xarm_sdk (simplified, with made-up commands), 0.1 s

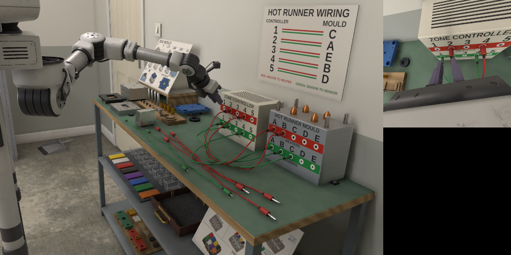R 904 98 176, 69 14 -70, 19 -98 -2, 21. Base. Camera 147 -995 505, 48 82 -32, 87 -50 3
arm.set_servo_cartesian([903.8, 97.5, 176.0, -178.7, -45.2, 9.8])
arm.set_gripper_position(160)
base.move(0.0, 0.0, 0.0)

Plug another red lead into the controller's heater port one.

arm.set_servo_cartesian([883.7, 102.4, 184.0, -178.7, -45.2, 19.8])
base.move(-0.1, 0.0, 0.0)
